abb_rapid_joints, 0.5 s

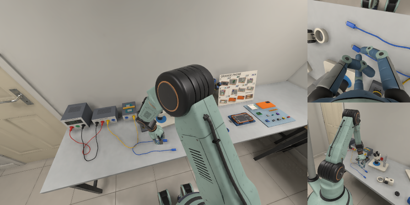R joints -21 32 114 -31 47 -25, 354 66 828, -14 -40 -90, 28 86 -43, 20, tips 0 27 98, 12 7 146, -12 7 147. Torso joints 247. Base. Camera 54 192 1498, 70 -16 -70, -22 -98 0
MoveAbsJ [-21.5,31.6,114.3,-30.6,47.3,-24.6], vmax, fine, tool0;
g_MoveTo 20.1;
Set_thumb [0.0,26.8,97.6];
Set_index [11.8,6.7,146.3];
Set_middle [-12.0,6.7,146.6];
Set_torso [246.7];
Set_base [0.0,0.0,0.0];

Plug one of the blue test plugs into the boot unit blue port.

MoveAbsJ [-21.6,36.1,112.3,-35.8,43.8,-26.1], vmax, fine, tool0;
Set_thumb [0.0,26.5,98.3];
Set_index [11.3,6.2,146.2];
Set_middle [-12.1,6.6,146.6];
